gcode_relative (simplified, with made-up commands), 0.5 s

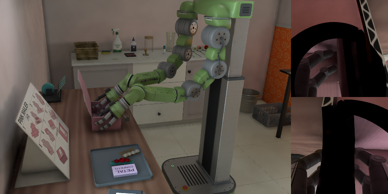R 693 33 841, 79 -5 -61, 1 100 -6, 25, tips 18 -22 146, 18 19 145, -18 13 146, -18 -18 145. L 696 241 840, 80 4 -60, 1 100 8, 25, tips 19 21 146, 18 -20 145, -18 -12 146, -18 19 145. Base. Camera 782 1514 1475, -23 -90 -36, -97 24 2

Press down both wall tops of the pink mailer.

T1 G91 G1 X1.0 Y0.2 Z-0.2 A-0.1 B-0.3 C0.0 S43.3
T1 M100 (thumb) 0.0 -1.8 0.1
T1 M100 (index) 0.0 2.7 0.4
T1 M100 (middle) 0.0 5.5 0.1
T1 M100 (ring) 0.0 -3.1 0.6
T2 G91 G1 X0.5 Y0.2 Z-0.5 A0.0 B0.0 C0.0 S43.8
T2 M100 (thumb) 0.0 2.2 0.1
T2 M100 (index) 0.0 -2.6 0.0
T2 M100 (middle) 0.0 -6.1 0.3
T2 M100 (ring) 0.0 2.5 0.1
